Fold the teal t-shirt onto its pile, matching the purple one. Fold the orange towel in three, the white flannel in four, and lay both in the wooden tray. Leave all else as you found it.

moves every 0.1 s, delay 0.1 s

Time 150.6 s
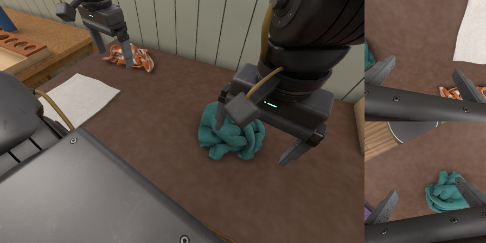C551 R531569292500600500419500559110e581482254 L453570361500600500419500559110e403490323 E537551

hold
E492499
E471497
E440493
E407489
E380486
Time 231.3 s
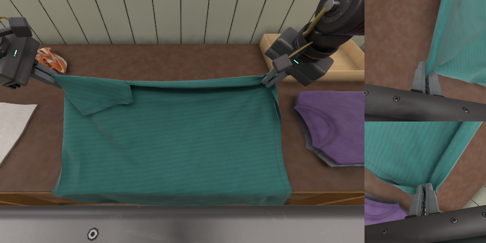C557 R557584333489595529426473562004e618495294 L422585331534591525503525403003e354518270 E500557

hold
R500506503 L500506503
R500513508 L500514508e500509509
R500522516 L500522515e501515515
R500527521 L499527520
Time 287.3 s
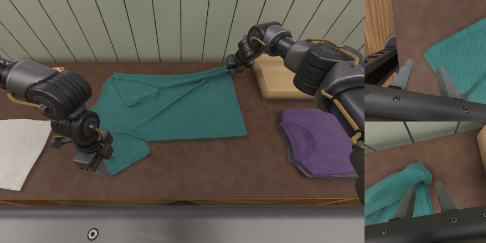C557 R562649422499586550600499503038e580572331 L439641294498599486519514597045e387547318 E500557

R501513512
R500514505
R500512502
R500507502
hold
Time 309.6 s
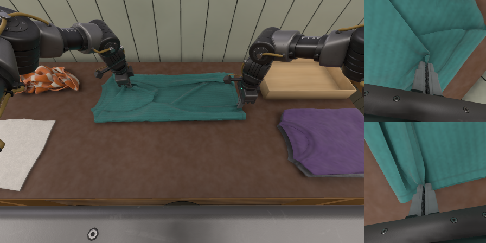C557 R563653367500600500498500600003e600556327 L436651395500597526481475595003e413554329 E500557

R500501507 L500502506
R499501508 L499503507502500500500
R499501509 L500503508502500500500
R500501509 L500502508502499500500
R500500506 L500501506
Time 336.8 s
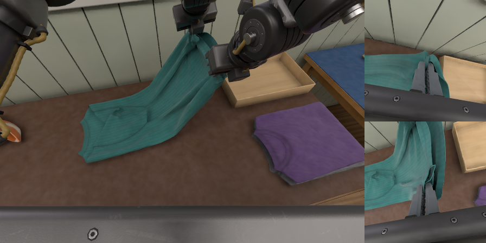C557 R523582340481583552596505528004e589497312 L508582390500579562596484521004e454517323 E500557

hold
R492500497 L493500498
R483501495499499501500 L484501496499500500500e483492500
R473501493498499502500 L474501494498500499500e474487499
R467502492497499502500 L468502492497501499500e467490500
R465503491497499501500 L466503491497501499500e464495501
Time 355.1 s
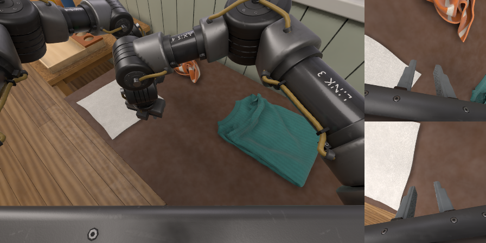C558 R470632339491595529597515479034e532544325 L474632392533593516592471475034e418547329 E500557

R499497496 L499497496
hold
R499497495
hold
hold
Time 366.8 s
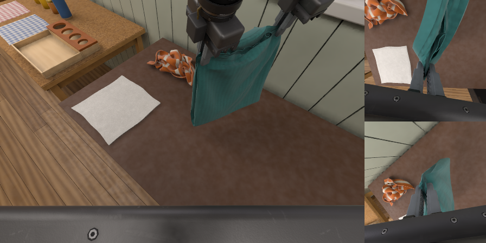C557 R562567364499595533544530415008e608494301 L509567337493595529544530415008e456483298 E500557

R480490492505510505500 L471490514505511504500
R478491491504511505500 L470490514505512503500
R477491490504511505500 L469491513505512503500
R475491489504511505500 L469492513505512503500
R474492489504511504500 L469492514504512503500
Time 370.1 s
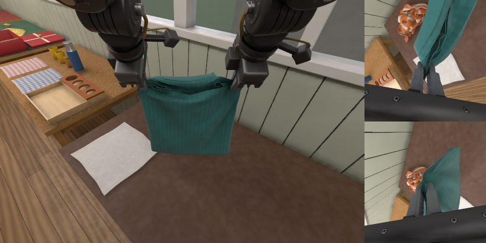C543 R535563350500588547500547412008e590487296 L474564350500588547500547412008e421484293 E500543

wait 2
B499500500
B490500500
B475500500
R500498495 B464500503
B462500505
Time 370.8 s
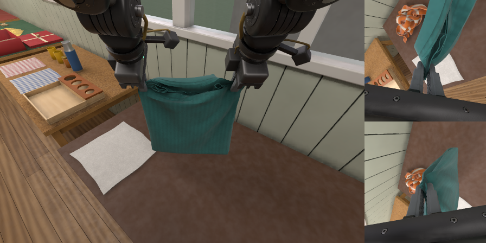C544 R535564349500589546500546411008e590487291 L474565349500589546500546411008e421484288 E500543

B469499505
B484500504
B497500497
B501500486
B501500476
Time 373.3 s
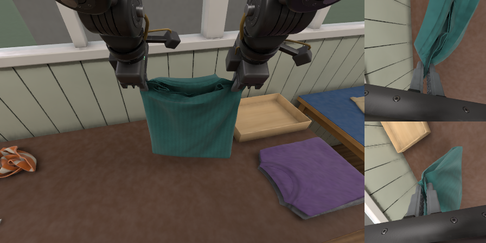C543 R535564349500588547499547412007e592487294 L475564350500588547499547412008e422484294 E500543

R498499499 L498499498 B500500458
B500500467
B500500474
B501500483
R498500500 L498500500500500500500 B501500492
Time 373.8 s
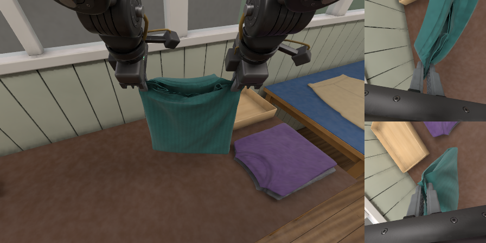C543 R535564350500588547499547412007e590487296 L475564350500588547499547412008e421484293 E500543

B501500495
B501500488
B503500477
R503499499 L503499500 B505500466
B507500455
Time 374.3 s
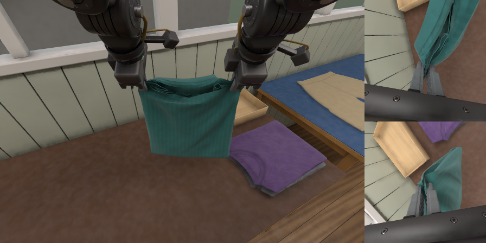C543 R534563350501588547499547412007e592487295 L474564350500588547500547412008e422484295 E500543

B509500446
R502500501 B510499438
L500500500 B511499431
B511499428
B511499425
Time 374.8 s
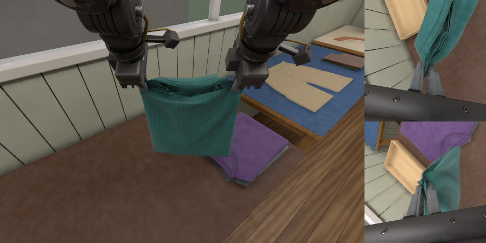C543 R535563350500588547499547412007e593487294 L475564350500588547500547412008e423484296 E500543

B512499422
L501499499 B512499422
R501500499 B512499425
B511499429
B511499433
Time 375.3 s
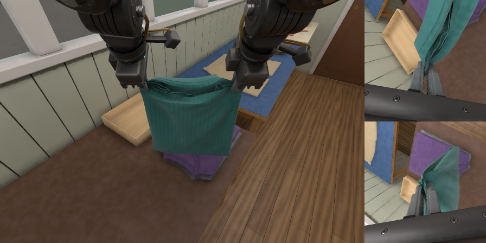C543 R535564349500588547499547412007e592488294 L475564350500588547499547412008e423484295 E500543

R499499499 B509499440
B508499449
L499500499 B507500458
R498499499 L498500499 B505500467
L498500499 B503500478
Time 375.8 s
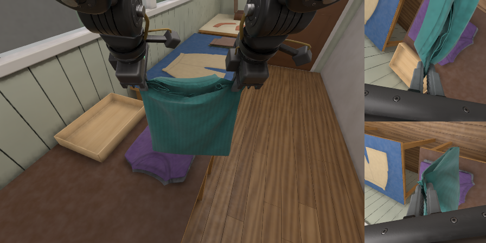C543 R535564350500588547499547412007e591488295 L475564350500588547499547412008e422484294 E500543

R498499499 B502500490
R498499499 L498499498
hold
hold
hold
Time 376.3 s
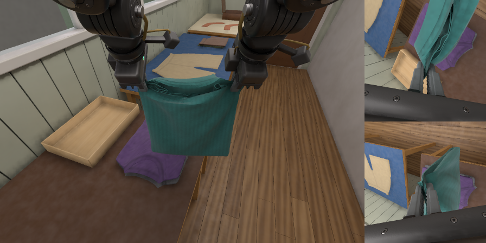C543 R535564350500588547499547412007e590487296 L475564350500588547500547412008e421484293 E500543

hold
hold
E501500
E511503
E527509
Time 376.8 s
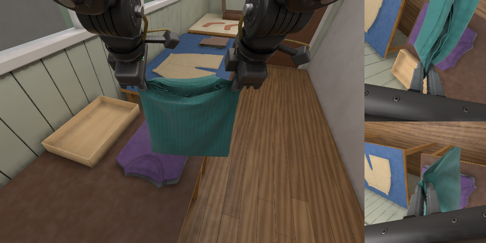C543 R535564349500588547499547412007e590487296 L475564350500588547499547412008e421484293 E500543

E537512
E531510
hold
hold
hold
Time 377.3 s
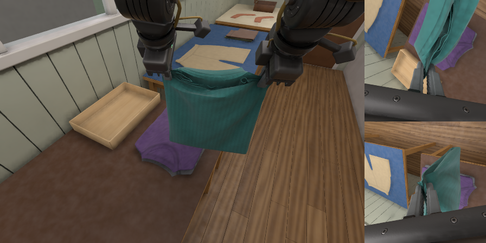C546 R552563344507588546486547413007e598487283 L492563353507588546487547413008e431483304 E508546

hold
hold
hold
R498500505501501500500 L499500508500501500500
R496500512501502501500 L497500517501503500500
R494500519501503501500 L495500527501504500500
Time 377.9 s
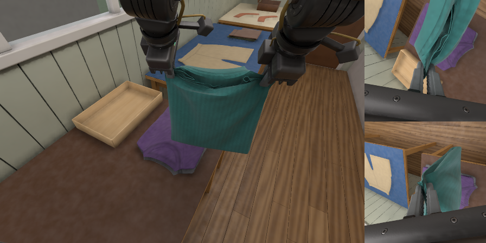C546 R551563345508588547485548413007e598487283 L493563355508588546486547413008e431484306 E509546

R493501525502503501500 L495501534502505500500
R493501527502504501500 L495501536502505499500
R494501526503504502500 L496501536502505499500
R494501525503504502500 L497501535502505500500
R495502525503504501500 L496501535502505500500
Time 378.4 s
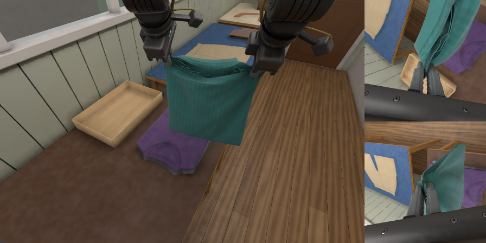C546 R548563359508587549478550416007e591490290 L490564374512587548478549416008e428490312 E509546

R495502526502504501500 L497501535503505499500
R495502526502504501500e486506510 L497502536502505499500e502510509
R495503526503504502500e486506510 L498503535502505500500
R495503525503504502500 L499502534502505500500
R497503525503503501500 L500502534503505499500
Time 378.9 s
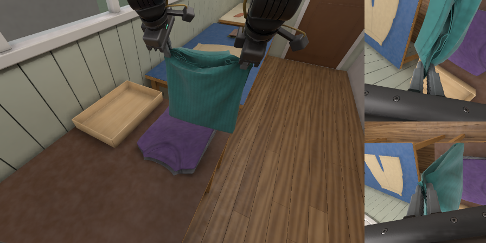C546 R546565372510585552471552420007e584494296 L489565392517586549472552419008e430496318 E509546

R496504525503503501500 L500504534503505499500
R497506526503503501500 L499506535503504499500
R497508526503503501500 L500507535502504499500e509522516
R498509526504503501500 L501509534502504499500e510524517
R497510526504503501500 L502511533503504500500e512523514
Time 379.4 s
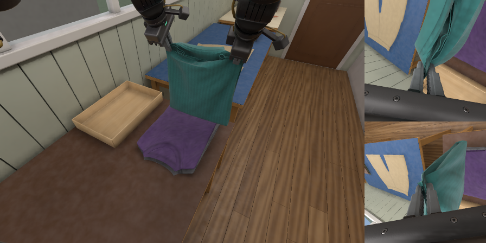C546 R544569385511583555467555424007e577501303 L488568410523584550467555423008e434506325 E509546

R498512526503503501500 L502512533503504500500
R498513526503502501500 L502513533503504499500
R499512524503502501500 L502512530502504499500
R500510521503502501500 L502511526502504499500
R500508515502502501500 L502508519
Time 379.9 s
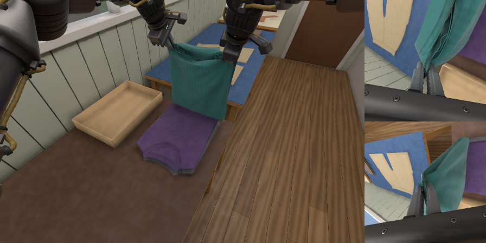C546 R543575398512581558463558427007e570509309 L489575426527582551462558427008e444518331 E509546

R499505510502501501500 L501506513502502500500
R499502504 L500502507
hold
hold
hold
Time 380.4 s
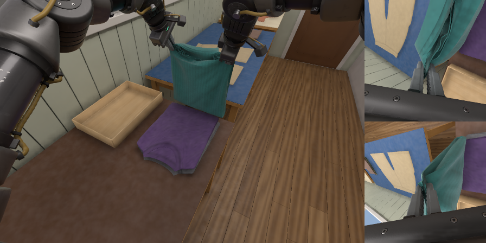C546 R542577401512580559462559429007e569512310 L489576430528581552461559429008e447522333 E509546

hold
hold
R501499500
hold
hold
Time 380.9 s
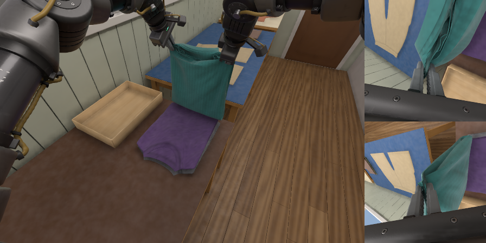C546 R543576401512580559462559429007e569512310 L489576430528581552461559429008e447522333 E509546

R501500499
hold
hold
hold
hold
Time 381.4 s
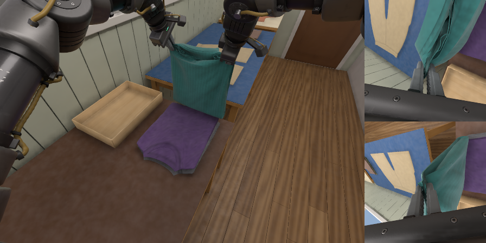C546 R543577401512580559462559429007e570512310 L489576430528581552461559429008e447522333 E509546

hold
hold
hold
hold
hold
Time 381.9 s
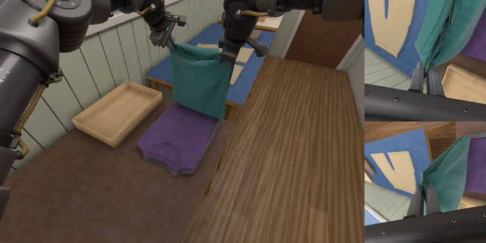C546 R543577401512580559462559429007e570512310 L489576430528581552461559429008e447522333 E509546

hold
hold
R498501506 L498501506
R495503513501500500500 L496503512501500500500
R494509514 L495509514502500499500
R495513510502501499500 L495514511
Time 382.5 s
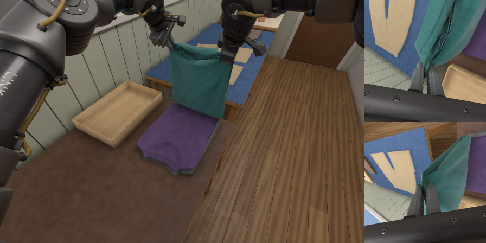C546 R541578404512579560462559429007e566515312 L488577433528581552462559429008e449526334 E509546

R495519502 L495520503
R495521494501500500500e502506503 L495522495
R496521489e506503501 L495521489
R495519487501500500500 L494518487
R493517484501500500500 L493516484501500500500
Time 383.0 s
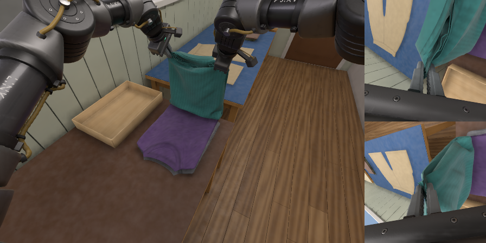C546 R539587403513579561462560430007e566518313 L486588432528580553462560430008e441528335 E509546

R492516482 L492516482
R491515481 L491515481
R491515480501499501500 L490515480501501499500
R491515480 L491515479
R491516480 L491515480
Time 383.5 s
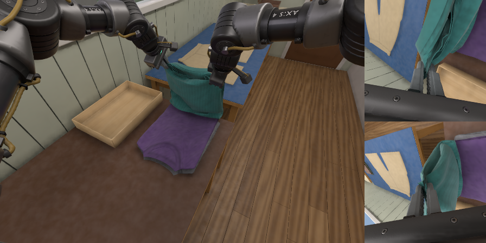C546 R535596394512578562462561430007e570519314 L482596423529579554463562431008e426526334 E509546

R491516482501500500500 L492516482
R492517483e496503502 L491517483501500500500
R492517484501500500500 L492518483
R492517483 L492518483e480511499
R492518483501500499500 L492518484501500499500e477516499
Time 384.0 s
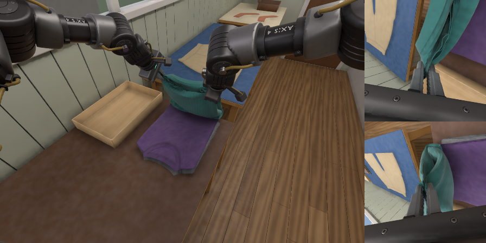C546 R531605385512577563463562431007e568521315 L478605413529578555463563431008e416529333 E509546

R493518484 L492517484e480514499
R493517484501500500500 L493517484
R493518484501500500500 L493518484501501500500
R493518484501500500500 L493518484
R493518484501500500500 L492518484501501499500
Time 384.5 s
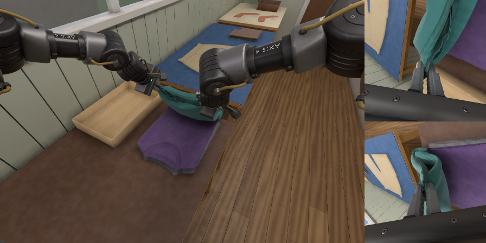C546 R527614377512575565463564432007e565526316 L474614405530577556463564432008e407534332 E509546

R492518483501500500500 L492518484501500499500
R492517483502500499500 L492517484
R492517483e485509502 L493517484501500500500
R493518484e485510502 L492517484502500499500
R492517484501500500500e486511502 L492518483
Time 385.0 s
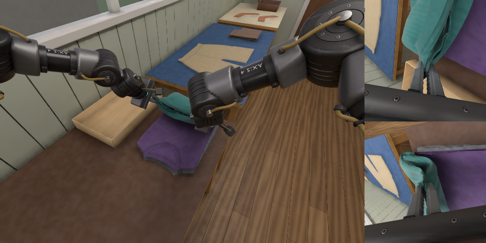C546 R523623368512574566464566434007e559531318 L470623397531576557464565433008e400540330 E509546

R492517483502499500500e487512502 L492517483
R492518483e484512501 L492518483501501500500
R493517484501500499500e483513501 L493517484502501499500e485517495
R493517483501500499500e482514501 L492517483e482524493
R492517483502500500500 L492517484502500499500
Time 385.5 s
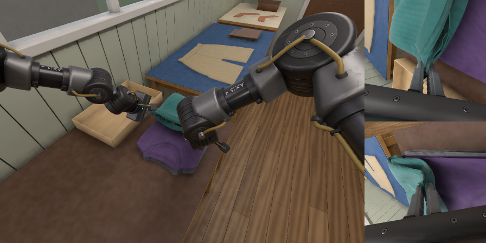C546 R520631361512573568465567435007e552536318 L466631389532574559465567435008e395545329 E509546

R492517483502500500500 L492517483
R492517484 L493516484
R494515485501500499500 L494515485501500499500
R494513487 L494514487
R495510489501500500500 L495511490501500500500
